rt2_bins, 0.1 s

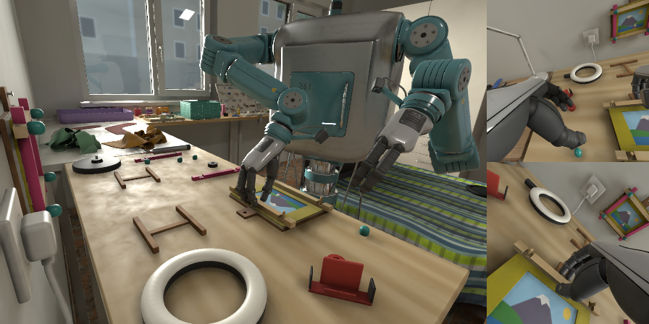R 493 26 31, -1 -1 -100, 95 -30 -1, 16, tips 15 31 124, 24 61 126, 6 62 125. L 458 222 122, 6 -39 -92, -99 -15 0, 53, tips 15 -11 125, 24 -79 125, 7 -79 125. Base. Camera 927 299 275, -77 -56 -30, -60 80 4

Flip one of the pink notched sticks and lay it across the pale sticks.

0 127 126 136 128 132 132 201 128 130 128 128 126 128 128 126 128 130 113 134 107 123 119 162 128 125 128 128 130 128 128 130 128 128 128 128
